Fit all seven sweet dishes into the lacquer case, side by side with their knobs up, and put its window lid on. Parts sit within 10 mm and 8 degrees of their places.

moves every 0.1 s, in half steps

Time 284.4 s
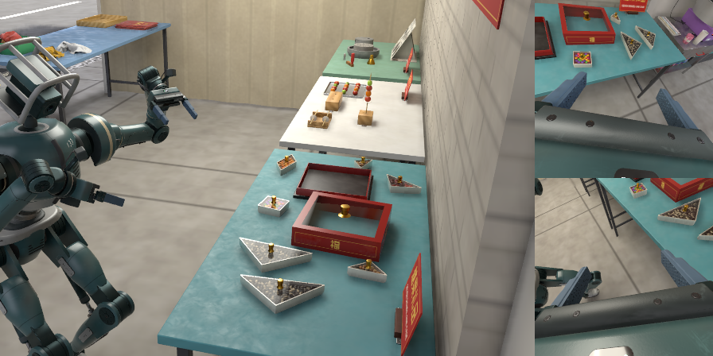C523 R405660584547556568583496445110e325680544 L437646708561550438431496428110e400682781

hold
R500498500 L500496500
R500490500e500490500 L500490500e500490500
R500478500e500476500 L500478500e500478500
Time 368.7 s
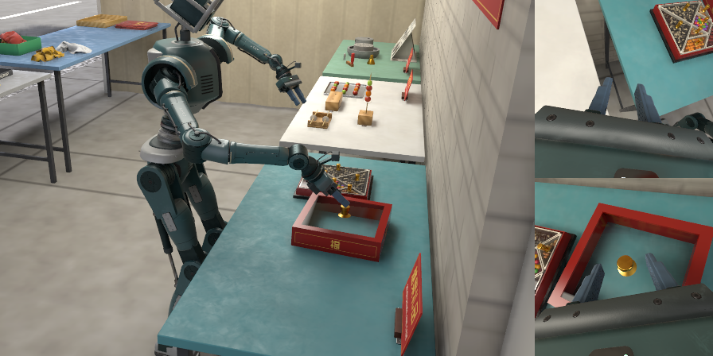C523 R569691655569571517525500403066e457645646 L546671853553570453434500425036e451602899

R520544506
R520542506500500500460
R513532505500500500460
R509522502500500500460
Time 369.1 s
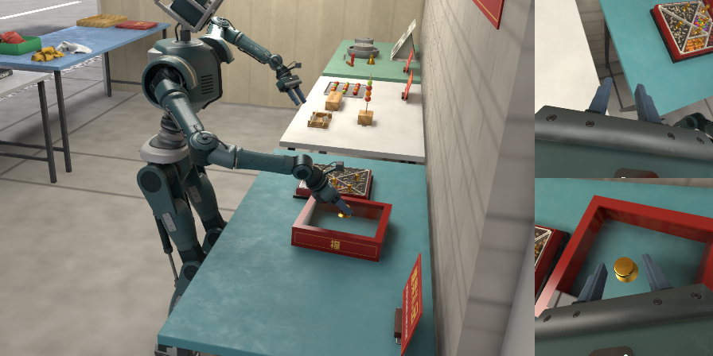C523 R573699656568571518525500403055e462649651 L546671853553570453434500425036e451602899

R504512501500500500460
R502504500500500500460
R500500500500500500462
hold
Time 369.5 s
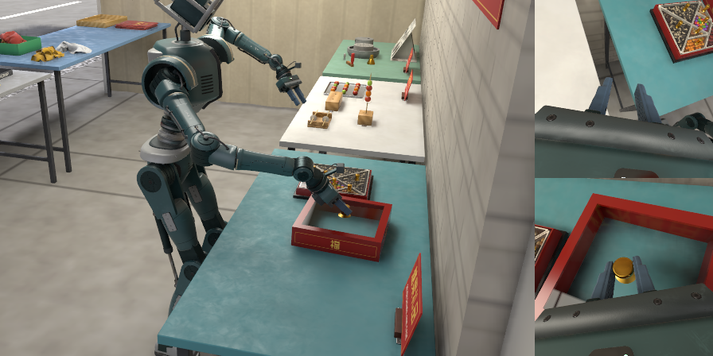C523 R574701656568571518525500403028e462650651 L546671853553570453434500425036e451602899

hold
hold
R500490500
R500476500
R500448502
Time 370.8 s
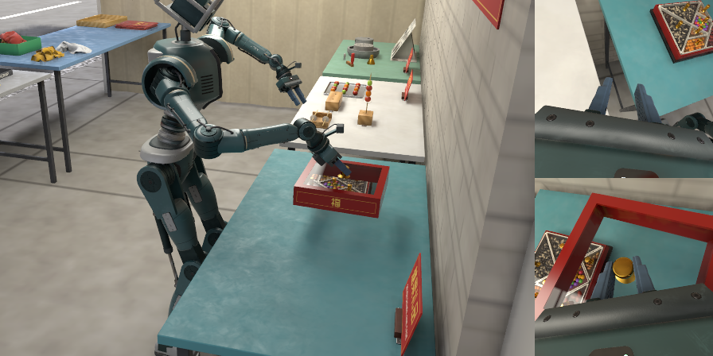C523 R574678685568571519527500404028e465643650 L546671853553571453434500425036e451602899

R502494610500494498500
R502494608
R502494606502496500500e539506534
R504494606500496500500e541502538
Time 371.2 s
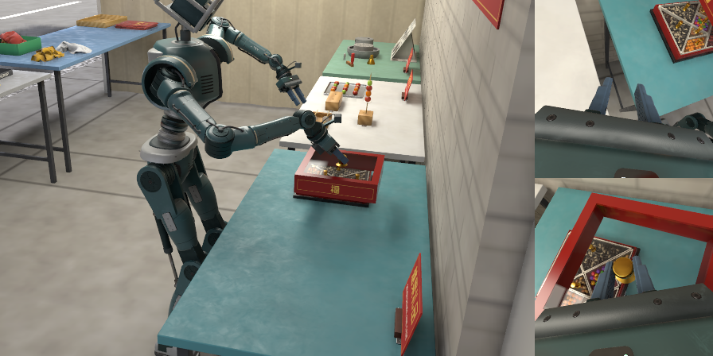C523 R575677708568571521529500404028e473645657 L546671853553571453434500425036e451602899

R502494606500496500500
R502496608500496500500
R503496604500496500500
R502502600500496498500
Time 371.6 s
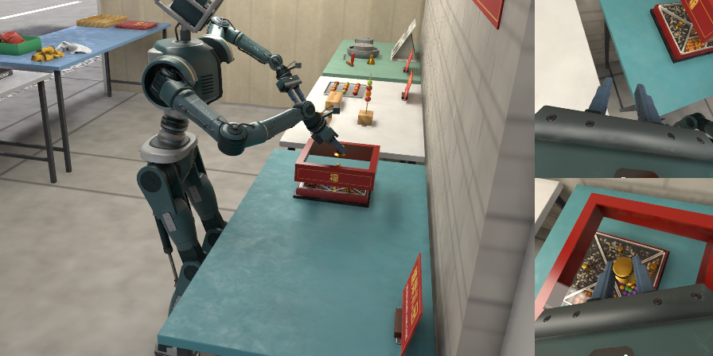C523 R576677730567571522532499405028e482647667 L546671853553571453434500425036e451602899

R501510594502496498500
R500520564
R500526535
R498518511
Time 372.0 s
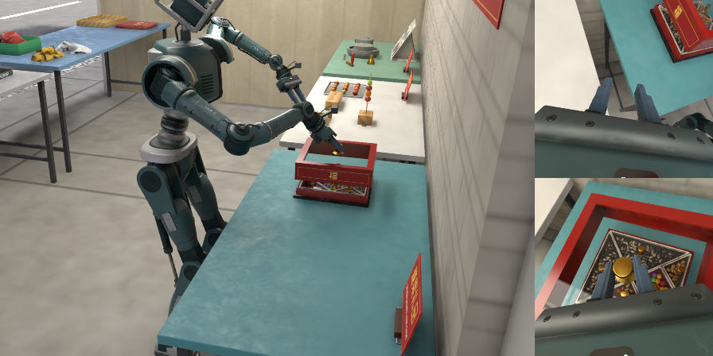C523 R576682742567570523533500406028e486650676 L546671853553571453434500425036e451602899

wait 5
R500496498
hold
hold
hold
R500508500498500502500
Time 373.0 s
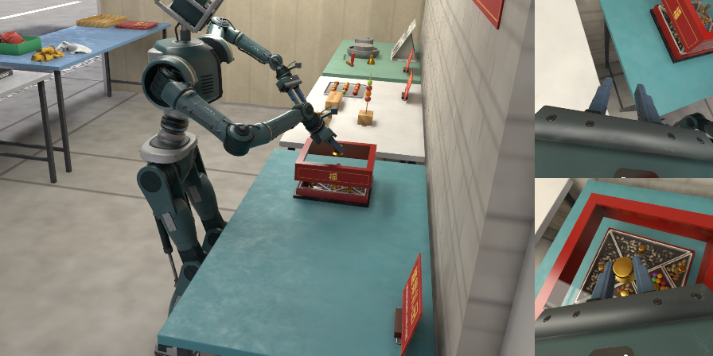C523 R576682742567570523533500406028e486650677 L546671853553570453434500425036e451602899

R502520500
R502532500
R500538500
R498536500
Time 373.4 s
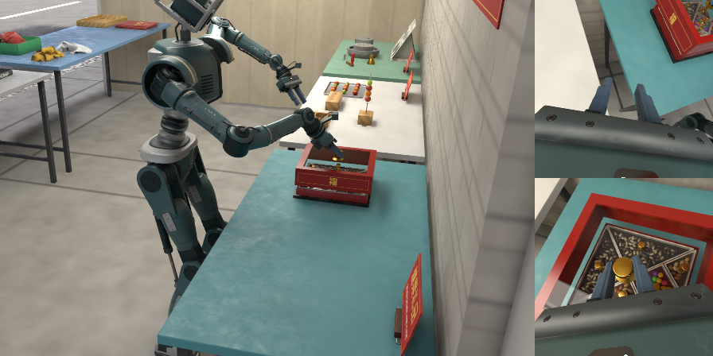C523 R576688742566571523533499406028e485653678 L546671853553570453434500425036e451602899

R498526500
R498522500
R498522500
R498520500
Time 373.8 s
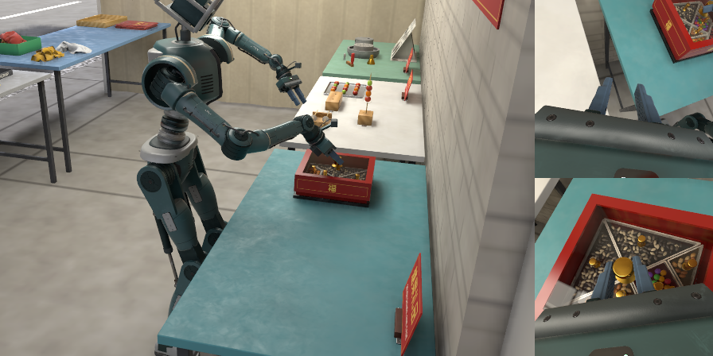C523 R576694742566571523533499406028e484655679 L546671853553570453434500425036e451602899

R500516498
R500510498
R500506500500502502526
R500502500
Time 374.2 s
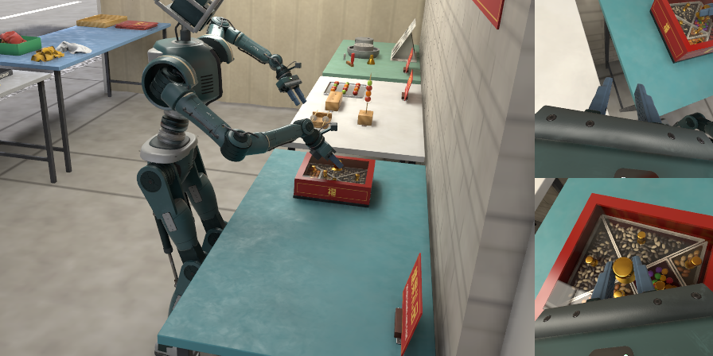C523 R576697742566571523533500406028e484656679 L546671853553570453434500425036e451602899

R500502500500500500500
hold
hold
hold
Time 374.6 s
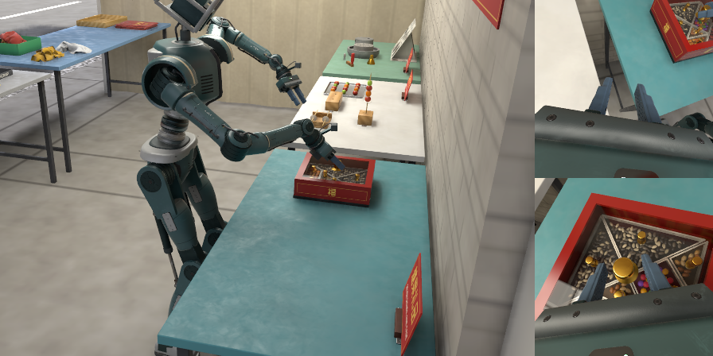C523 R576697742566571523533500405054e484657680 L546671853553570453434500425036e451602899

hold
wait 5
R500486500
R496468499
R482444494
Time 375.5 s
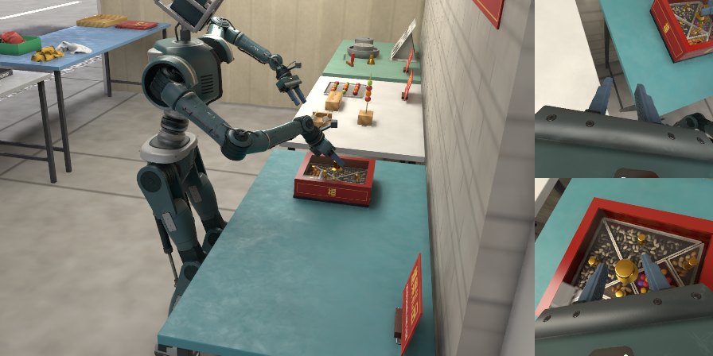C523 R575693742566571523532500405054e484655679 L546671853553570453434500425036e451602899

R462430488
R443428482e482474449
R427436476
R418444472
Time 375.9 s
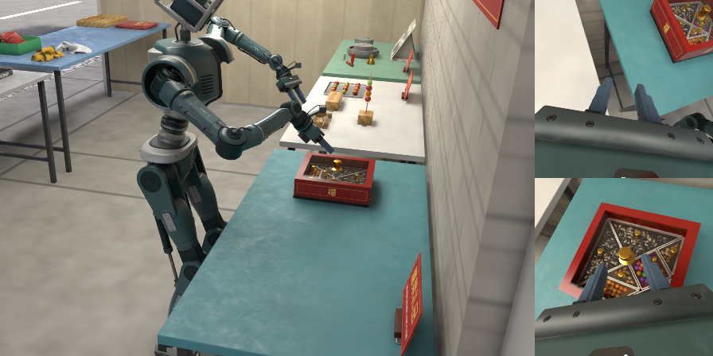C523 R562678737567571523532500405054e481651669 L546671853553570453434500425036e451602899

R420452473
R436464480
R456476485
R478490495
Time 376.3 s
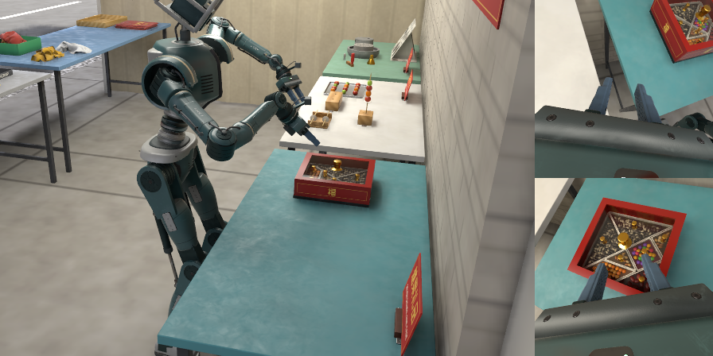C523 R550671733567571523532500405054e474649660 L546671853553570453434500425036e451602899

R493498497
R500500500
hold
hold
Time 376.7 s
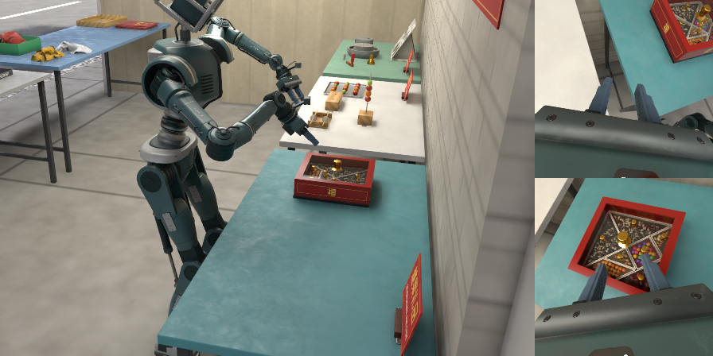C523 R550671733566571523532500405054e474648659 L546671853553570453434500425036e452602899

hold
hold
hold
hold
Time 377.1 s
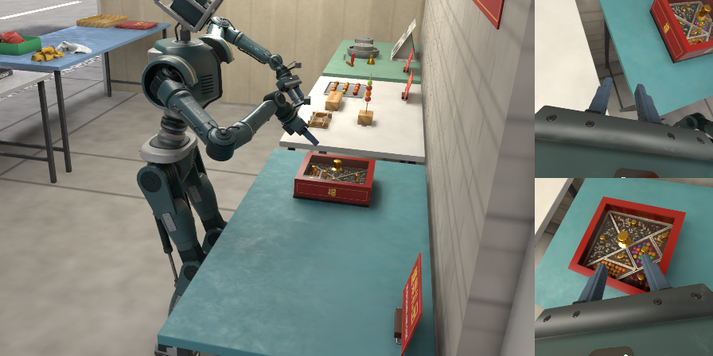C523 R550671733566571523532500405054e474648660 L546671853553570453434500425036e451602899

done
